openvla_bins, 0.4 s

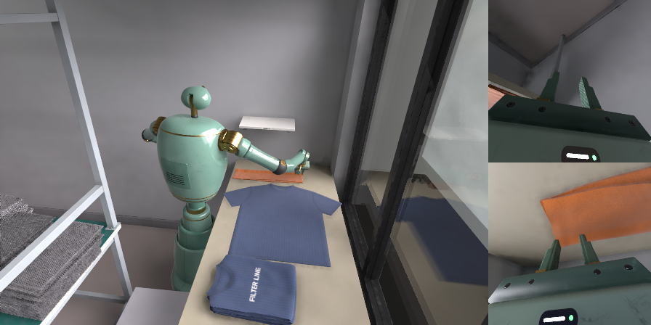R 391 72 2059, 5 55 83, -100 -3 9, 37. L -317 28 2163, 33 70 63, -54 -41 74, 39. Base. Camera 1877, 1 -88 -47

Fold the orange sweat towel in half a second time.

128 129 130 127 129 132 85 122 129 130 127 126 124 90 128 128 128
